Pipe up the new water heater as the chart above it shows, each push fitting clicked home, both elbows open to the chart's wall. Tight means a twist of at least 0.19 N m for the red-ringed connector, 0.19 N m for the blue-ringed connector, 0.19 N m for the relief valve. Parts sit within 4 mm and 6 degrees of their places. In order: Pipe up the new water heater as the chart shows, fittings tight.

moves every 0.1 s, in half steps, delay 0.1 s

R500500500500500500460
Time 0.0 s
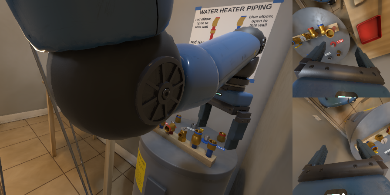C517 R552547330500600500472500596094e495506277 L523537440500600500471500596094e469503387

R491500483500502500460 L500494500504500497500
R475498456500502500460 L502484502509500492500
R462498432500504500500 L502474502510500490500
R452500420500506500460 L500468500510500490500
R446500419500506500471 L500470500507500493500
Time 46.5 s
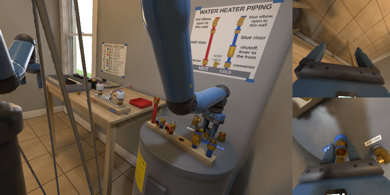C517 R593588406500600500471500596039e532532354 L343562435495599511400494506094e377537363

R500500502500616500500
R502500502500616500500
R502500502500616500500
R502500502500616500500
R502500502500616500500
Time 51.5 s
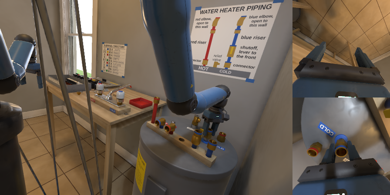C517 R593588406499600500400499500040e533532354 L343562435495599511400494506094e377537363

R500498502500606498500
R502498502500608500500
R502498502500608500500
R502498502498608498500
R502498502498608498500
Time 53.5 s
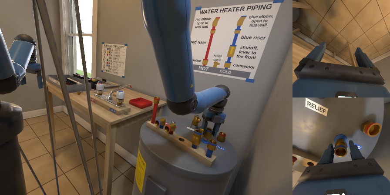C517 R594588406500600500600500492050e533532354 L344562435495599511400494506094e377537363

hold
hold
R498500500
hold
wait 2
R500500500500456500500
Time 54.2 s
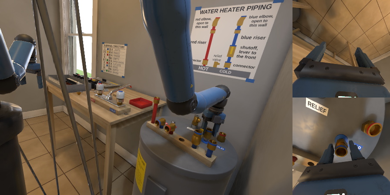C517 R593588406499600500600500492050e533532354 L343562435495599511400494506094e377537363

R500500500500410500500
R500500500500394500500
R500500498500392500500
R500498498500394500500
R500498500500394500500
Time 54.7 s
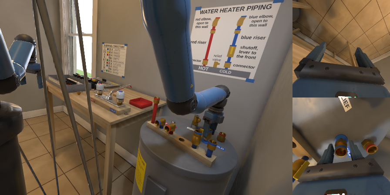C517 R593589406500600500566500575050e532532354 L343562435495599511400494506094e377537363

R500500500500392500500
R500500500500392500500
R500500500500392500500
R500500500500392502500
R500500500500392502500
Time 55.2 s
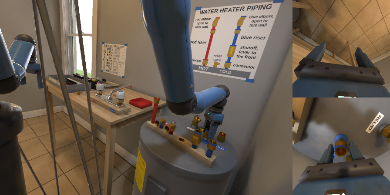C517 R593589406500600500480500598050e533532355 L343562435495599511400494506094e377537363

R500498500500394500500
R500498500500394500500
R500500498500394500500
R500500498500392500500
R500500500500392500500
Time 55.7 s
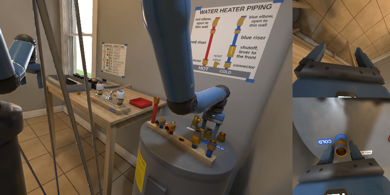C517 R593589406500600499406500535050e532532354 L343562435495599511400494506094e377537363

R500498500500394500500
R500498500500394500500
R500500500500392500500
R500500500500392502500
R500500500500392502500
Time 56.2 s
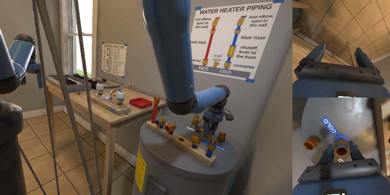C517 R593589406499600499428499431050e533532355 L343562435495599511400494506094e377537363

R500500500500400500477
R500498500502438500500
hold
R500500498500498500500
R500500500
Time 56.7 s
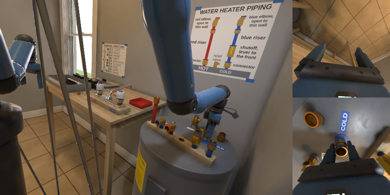C517 R593588406499600500468500405038e533532354 L343562435495599511400494506094e377537363

hold
R500500500500508500500
R500500500500544500500
R500500500500584498500
R500500500500604498500
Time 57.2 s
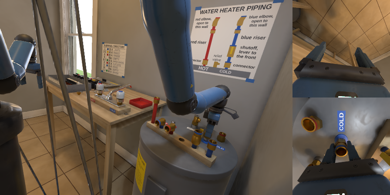C517 R593589406500600500439500421038e532532354 L343562435495599511400494506094e377537363

R500500500500608500500
R500500500500608500500
R500500500500608500500
R500500500500608500500
R500500500500606500500
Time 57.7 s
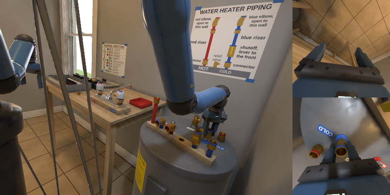C517 R593589406500600500401500511038e532532354 L343562435495599511400494506094e377537363

R500500500500606500500
R500500500500608500500
R500500500498608500500
R500500500498608500500
R500500500500608500500
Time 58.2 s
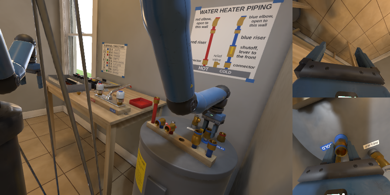C517 R593589406499600500456500590038e533532354 L343562435495599511400494506094e377537363

R500500500500608500500
R500500500498608500500
R500500500498606500500
R500500500498606500500
R500500500498608500500
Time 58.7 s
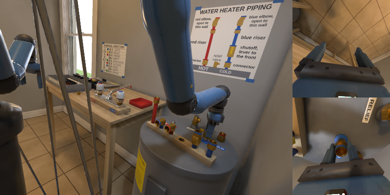C517 R593589406500600500561500579038e532532354 L343562435495599511400494506094e377537363

R500500500498608500500
R500500500498608500500
R500500500498608500500
R500500500500600500512
R500500500500562500500
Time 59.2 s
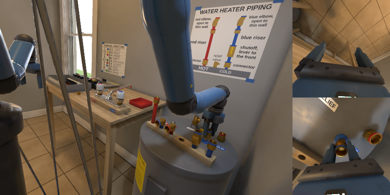C517 R593589406500600500600500501038e532532354 L343562435495599511400494506094e377537363

R500500500500522500500
hold
hold
hold
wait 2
R500498500500450500500
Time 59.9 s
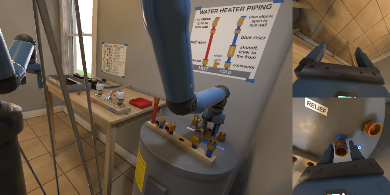C517 R593589406500600500600500492050e532532354 L343562435495599511400494506094e377537363

R500498500500402500500
R500500500500384500500
R500500500500382502500
R500500500500382502500
R500500500500382500500
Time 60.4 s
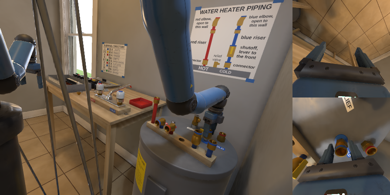C517 R593589406499600500558501581050e533532355 L343562435495599511400494506094e377537363

R500500500500382500500
R500498500500382500500
R500498500500384500500
R498500498500384500500
R500500498500382500500
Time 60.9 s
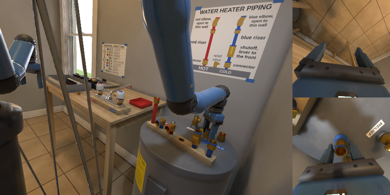C517 R593589406500600500463500593050e532532354 L343562435495599511400494506094e377537363

R500500500500382500500
R500500500500382502500
R500500500500382502500
R500498500500382500500
R500498500500384500500
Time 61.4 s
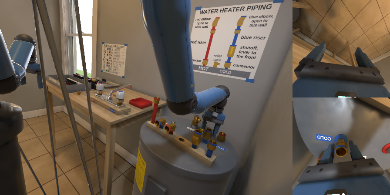C517 R593589406499600500400499508050e533532355 L343562435495599511400494506094e377537363

R500500500500384500500
R500500500500382500500
R500500500500382500500
R500498498502390500477
R500498498502432500500
